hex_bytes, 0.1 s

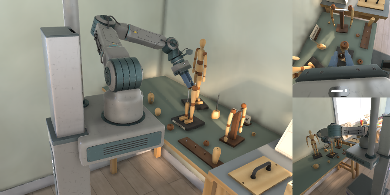R 245 485 1248, 50 78 -37, -58 -1 -81, 21. Base. Camera 703, 2 41 91, 100 -4 0

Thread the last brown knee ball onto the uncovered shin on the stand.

76D7FA8B9800800800D90800800800
